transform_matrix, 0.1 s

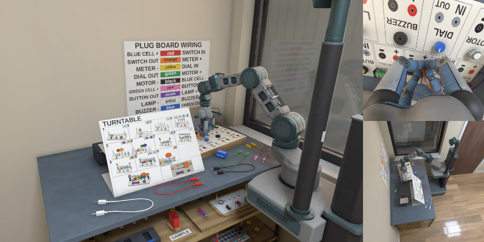R 651 41 62, 1 1 -100, 41 91 1, 5, tips 0 -11 155, 12 0 156, 0 13 157, -12 0 157. Base. Camera -468 866 610, 81 -49 -33, -51 -86 2
matrix: -0.910 0.414 0.008 0.651 0.414 0.910 0.007 0.041 -0.004 0.009 -1.000 0.062; gripper: 0.005; thumb: 0.000 -0.011 0.155; index: 0.012 0.000 0.156; middle: 0.000 0.013 0.157; ring: -0.012 0.000 0.157
base: 0.000 0.000 0.000

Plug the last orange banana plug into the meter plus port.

matrix: -0.911 0.413 0.002 0.651 0.413 0.911 0.003 0.041 -0.001 0.003 -1.000 0.060; gripper: 0.012; thumb: 0.000 -0.021 0.156; index: 0.020 0.000 0.156; middle: 0.000 0.020 0.156; ring: -0.020 0.000 0.156
